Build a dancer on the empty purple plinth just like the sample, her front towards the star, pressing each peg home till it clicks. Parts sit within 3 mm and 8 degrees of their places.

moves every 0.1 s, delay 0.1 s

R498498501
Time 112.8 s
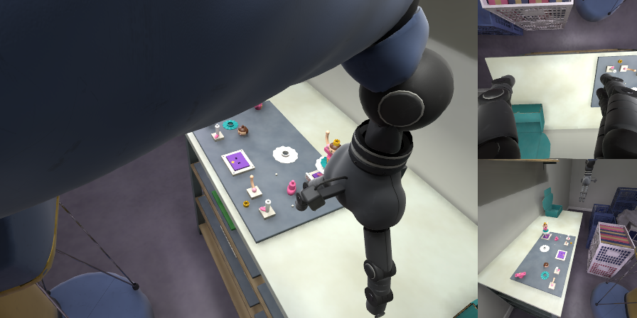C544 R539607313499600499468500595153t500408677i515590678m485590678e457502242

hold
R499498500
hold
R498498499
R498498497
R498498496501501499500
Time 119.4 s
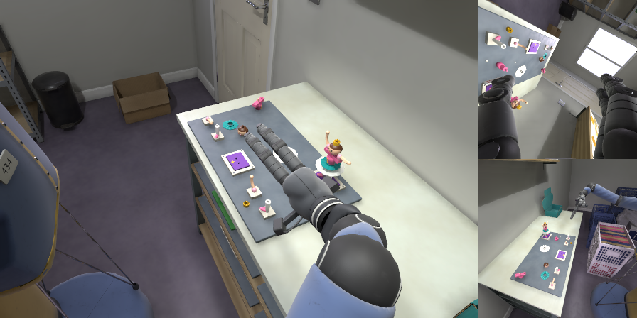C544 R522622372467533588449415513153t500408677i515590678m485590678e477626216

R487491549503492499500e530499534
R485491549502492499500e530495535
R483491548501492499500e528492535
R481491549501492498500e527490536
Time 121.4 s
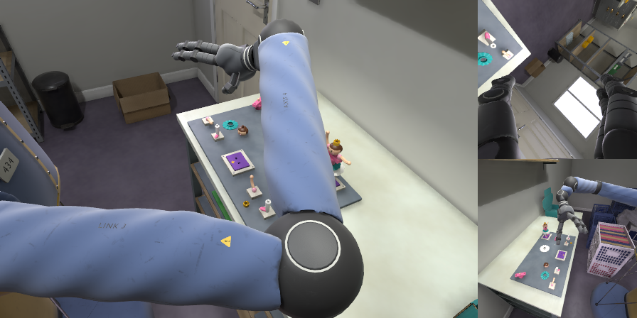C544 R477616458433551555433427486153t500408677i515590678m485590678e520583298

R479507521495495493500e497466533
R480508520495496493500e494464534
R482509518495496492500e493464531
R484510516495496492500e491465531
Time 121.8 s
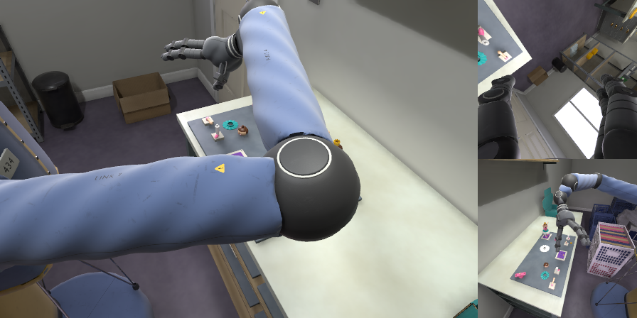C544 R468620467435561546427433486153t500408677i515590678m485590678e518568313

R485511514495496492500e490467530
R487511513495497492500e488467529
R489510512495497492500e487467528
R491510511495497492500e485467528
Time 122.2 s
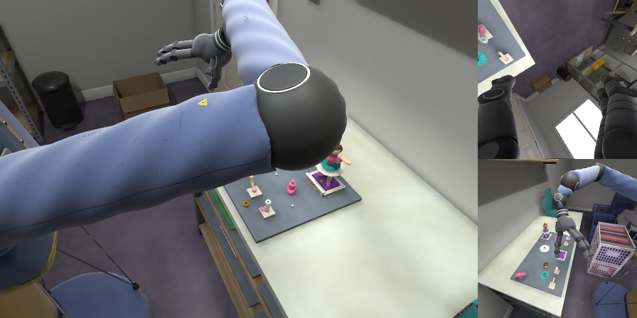C544 R463625472440571537421440486153t500408677i515590678m485590678e514554326

R493511509495498492500e484469527
R495511508495498492500e483470526
R497510507495498492500e483471525
R498510506495498492500e482472525
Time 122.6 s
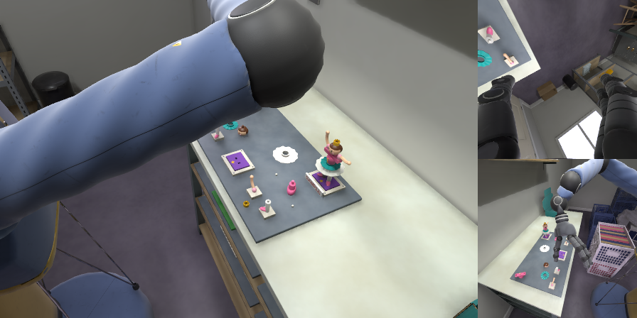C544 R461630476447579529416448487153t500408677i515590678m485590678e507540337

R500509505495499492500e481474523
R502508504495499492500e480475522
R503508503496499492500e480476522
R503508502496499492500e479476521
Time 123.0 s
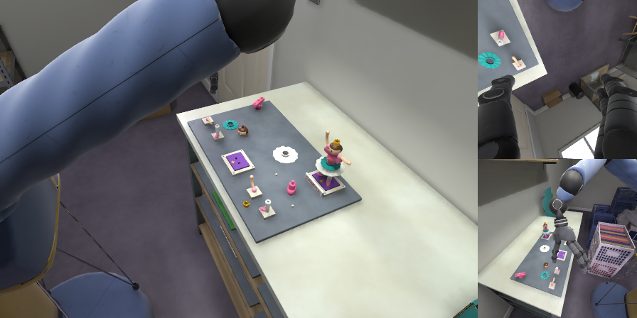C544 R462635478455586522411456489153t500408677i515590678m485590678e499529347

R505507502496499492500e479478521
R506506501496499492500e479481520
R507504501496499492500e479481519
R507504501496500492500e480482518
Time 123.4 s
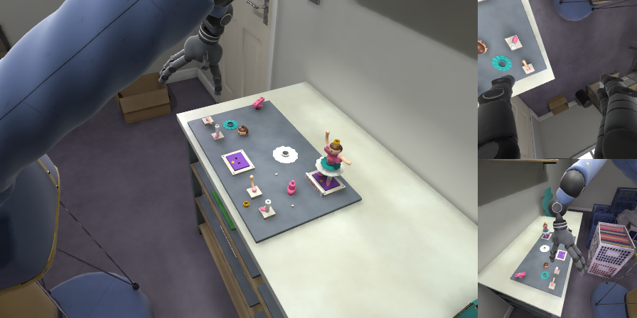C544 R465638478464592516407466489153t500408677i515590678m485590678e491519355

R508503501496500493500e480483518
R509503500497500493500e480485517
R509502499497499493500e480486515
R509501499497500493500e481487515
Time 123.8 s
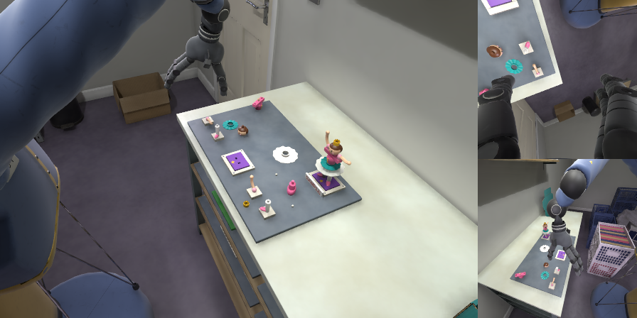C544 R469640478474596511404475490153t500408677i515590678m485590678e482511362

R509500499497500494500e482488515
R509499499497500494500e483489514
R508500499497500494500e484491513
R509499499498500494500e484492512
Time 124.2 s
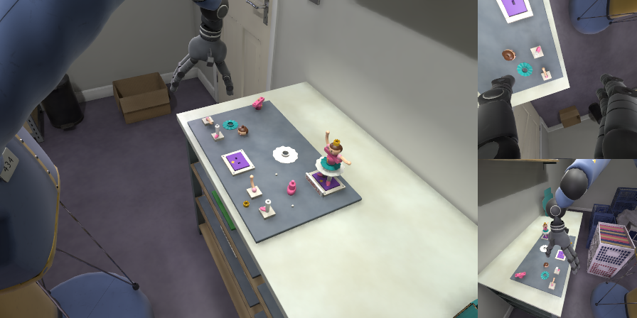C544 R474641477482598507402483491153t500408677i515590678m485590678e474505367

R508498498498500495500e485492511
R508498498498500495500e486493510
R508497499498500495500e487494510
R507498499498500496500e488496510
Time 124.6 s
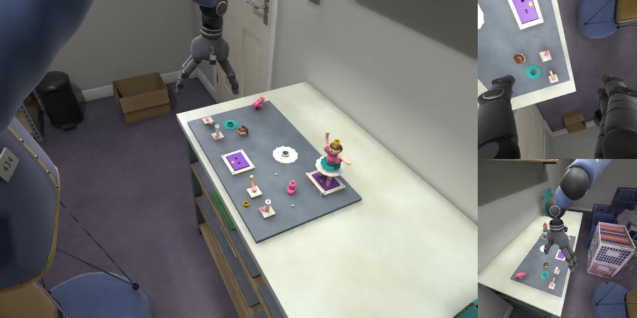C544 R478640476489599504401490491153t500408677i515590678m485590678e467501371

R506497499498501496500e489496509
R506497499498501496500e490496508
R505498499499500497500e491497507
R505498499499500497500
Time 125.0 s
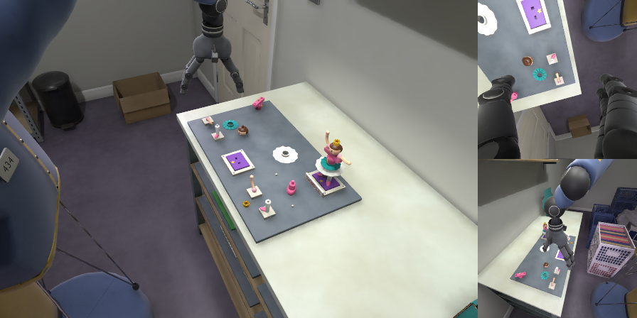C544 R482640475495600501400495492153t500408677i515590678m485590678e462499374

R504497498499500497500
R503497499
R502498499499500498500
R502499499
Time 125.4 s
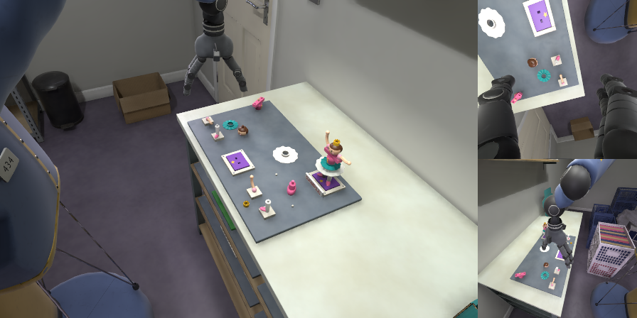C544 R484639475498600500400498492153t500408677i515590678m485590678e459497375

hold
R500499500
hold
hold
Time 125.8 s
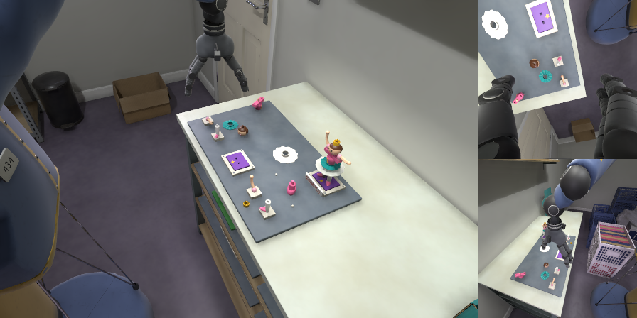C544 R485639475499600500400499492153t500408677i515590678m485590678e459497376

hold
hold
hold
R497498500
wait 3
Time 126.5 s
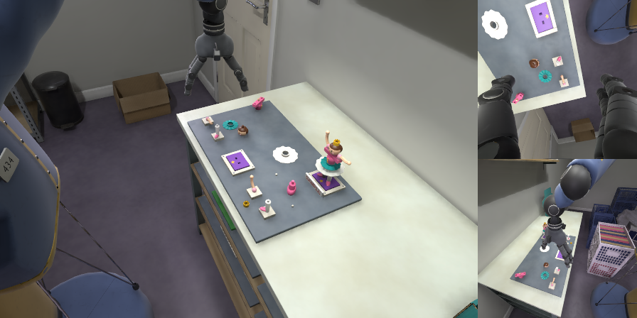C544 R484639475500600500400499492153t500408677i515590678m485590678e458497376

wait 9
R499504500t500507500i500493500m500493500
R498512499t500512500i500488500m500488500e511510503
R498523499t500511500i500489500m500489500e524522502
R499532499t500509499i500490499m500490499e536534502
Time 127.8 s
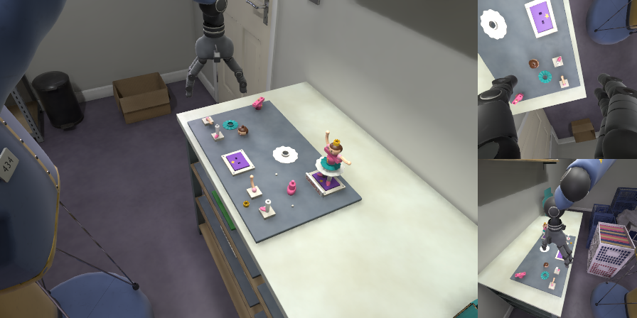C544 R484641474499600500400499492145t500415677i515583679m485583679e460498376

R500541499t500507500i500489500m500489500e542543503
R500544499t500506500i500489500m500489500e534540507
R498542500t500506500i500488500m500488500
R497536501500500499500t500507500i500489500m500489500e518530510
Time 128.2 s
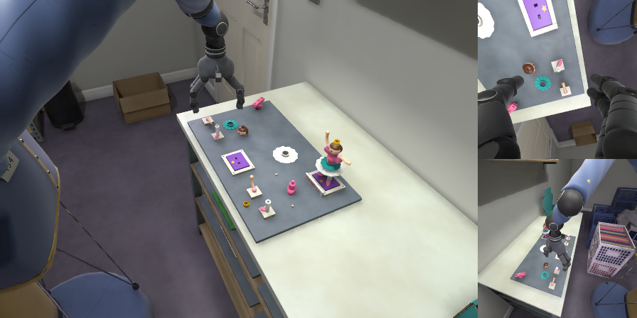C544 R485658474499600499400499492121t500426677i515569678m485569678e475513377

R498526501t500507500i500489500m500489500e518528505
R499517500t500508500i500488500m500488500e515522502
R500507499t500509500i500488500m500488500e508512501
R499502499t500509500i500488495m500488495
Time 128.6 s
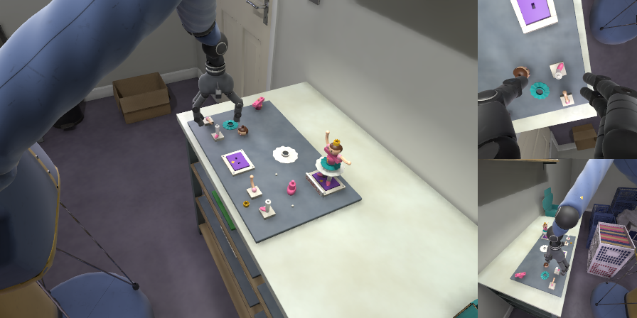C544 R484670474500600499400500492098t500435677i515555678m485555678e481524379

Rt500509500i500488489m500488489
Rt500509500i500487483m500487483
Rt500509499i500489487m500489487
Rt500511492i500490493m500490493
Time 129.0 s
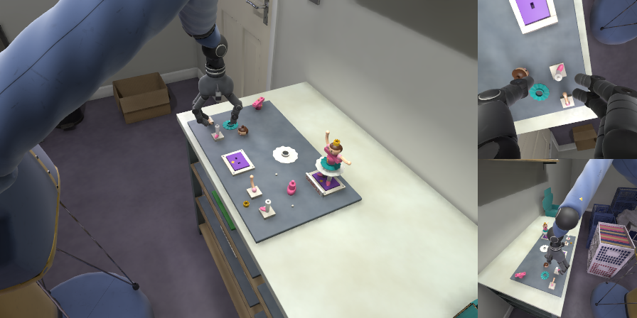C544 R484671474500600499400500492069t500446677i515537667m485537667e482524379

R501499499500501500500t500512487i500490498m500490498 B500500501
R502499496t500512484i500494500m500494500 B500500504
R504499493500501500500t500511489i500495500m500495500 B500500507
R507499491500502500500t500509495i500496500m500496500 B500500509
